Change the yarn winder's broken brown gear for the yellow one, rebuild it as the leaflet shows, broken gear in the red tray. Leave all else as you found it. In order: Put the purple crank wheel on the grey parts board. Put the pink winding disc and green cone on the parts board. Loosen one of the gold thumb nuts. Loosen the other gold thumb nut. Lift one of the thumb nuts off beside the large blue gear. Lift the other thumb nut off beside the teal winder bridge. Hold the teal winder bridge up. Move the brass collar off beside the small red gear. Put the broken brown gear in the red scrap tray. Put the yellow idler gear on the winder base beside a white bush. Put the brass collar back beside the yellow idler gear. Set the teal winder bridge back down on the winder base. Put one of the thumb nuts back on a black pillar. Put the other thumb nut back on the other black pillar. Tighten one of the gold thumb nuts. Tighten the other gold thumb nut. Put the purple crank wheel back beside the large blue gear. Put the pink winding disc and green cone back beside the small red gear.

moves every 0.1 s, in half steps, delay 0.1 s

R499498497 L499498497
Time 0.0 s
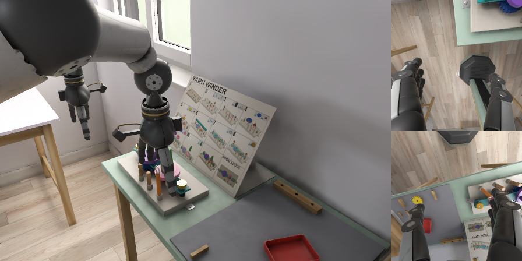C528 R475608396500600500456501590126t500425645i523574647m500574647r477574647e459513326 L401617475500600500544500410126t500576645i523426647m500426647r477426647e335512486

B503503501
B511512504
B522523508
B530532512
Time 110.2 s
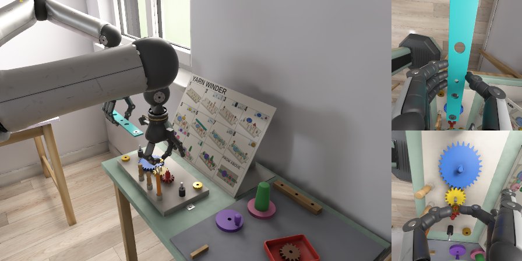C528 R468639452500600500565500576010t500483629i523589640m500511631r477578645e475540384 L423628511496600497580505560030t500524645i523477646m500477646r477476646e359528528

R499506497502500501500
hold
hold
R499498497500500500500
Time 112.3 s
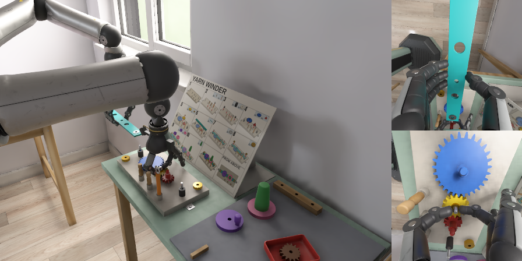C528 R468647452500600500566500576010t500483629i523589640m500511631r477578645e475546385 L423628511496600497580505560030t500524645i523477646m500477646r477476646e359528528

hold
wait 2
Ri500499500m500490494
Rt500503498m500495497 Li500513496m500514496r500514496
R499496497t500499500i500501500m500499500
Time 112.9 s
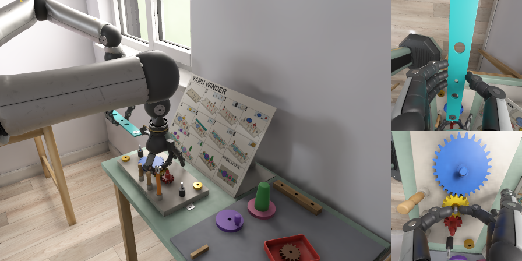C528 R468647452500600500566500576010t500483629i523587641m500511631r477578645e475546384 L423628511496600497580505560030t500524645i523477646m500477646r477477646e359528528

Ri500501500m500501500
R499496497t500499500
R500492496t500498500m500502500
R501490496t500497500i500503497m500505500r500507497
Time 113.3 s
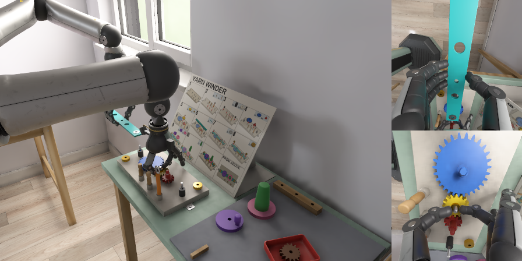C528 R468647452500600500566500576011t500483629i523589640m500512631r477578645e475545384 L423628511496600497580505560030t500524645i523477646m500477646r477477646e359528528

R499488497t500494500i500505496m500508500r500514492
R499484497t500492500i500511491m500510500r500516490
R499470497i500512490m500508500r500513491
R499454497t500496500r500510493 L500498494
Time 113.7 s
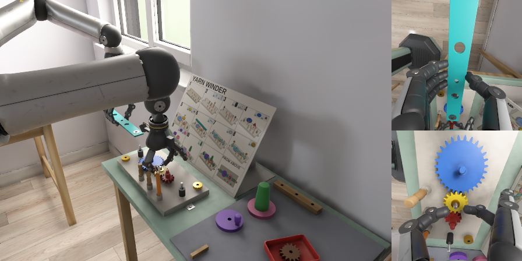C528 R469644451500600500566500575026t500477629i523591638m500520631r477591637e476544384 L423628511496600497580505560030t500524645i523477646m500477646r477477646e359528528

R505434493i500507495r500507495e495448496 L513498479
R513424488500498500500r500505496e494432489 L526498461
R526444478500486500500r500504497e498450482 L540498443
R538472470500472500500i500504496 L550500427
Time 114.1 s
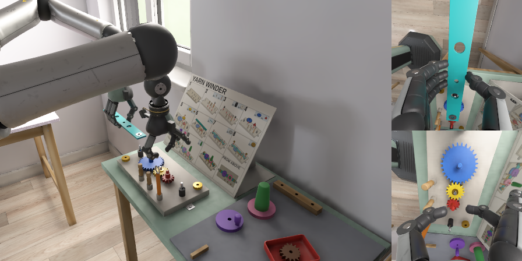C528 R470630450500600501564499577032t500474629i523599633m500524631r477600631e475533381 L427628505496600497580505560030t500524645i523477646m500477646r477477646e363527527

R549488463500464500500 L560500420
R555496459500464500500i500503497 L557500422
R550496460500466500500 L555500421
R542498461500466500500t500501500 L553500422e572502453
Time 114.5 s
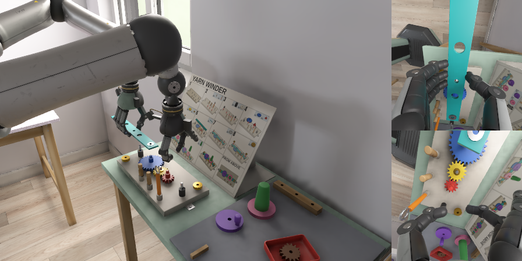C528 R482627443500600500542500591032t500474629i523602629m500524631r477602630e477529374 L439629489495600497580505560030t500524645i523477646m500477646r477477646e379528520

R536498465500466500500 L551500426e569502450
R530496467501464498500 L550500427e566506449
R530496469501464498500 L552502428e562510447
R529496466500466500500 L552500428e559510444
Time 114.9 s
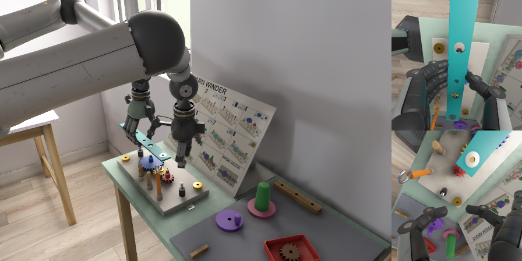C528 R489627435500600501516499599031t500474629i523602629m500524631r477602630e479527368 L451629473495600497580505560030t500524645i523477646m500477646r477477646e393528510

R529496464500466500500 L550500429e556508440
R529496464500466500500 L548502433
R529496466498466499500 L537512446
R528496468501466498500 L524522460
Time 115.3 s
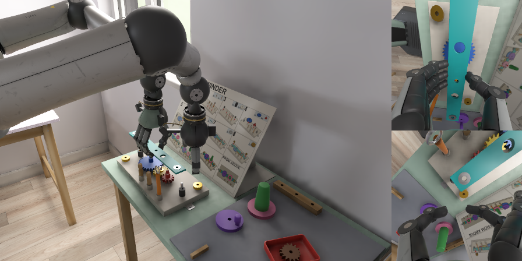C528 R497627427499600500489500599031t500474629i523602629m500524631r477602630e479524362 L463630457495600497580506560030t500524645i523477646m500477646r477477646e406530497

R524496471501468498500 L512528481
R522496472500472500500 L502530494
R516496481500480500500 L497518501
R509498488498486499500 L497504501
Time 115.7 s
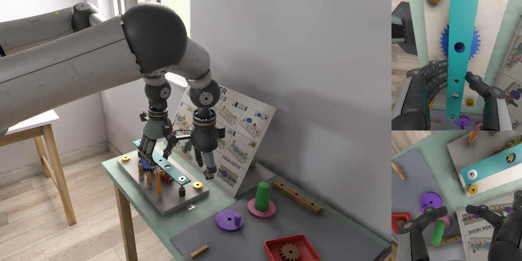C528 R502626421500600501467499594031t500474629i523602629m500524631r477602630e480523357 L465637454495600497580506560030t500524645i523477646m500477646r477477646e411535492

R503498493
hold
hold
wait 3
R494498504 L495498502
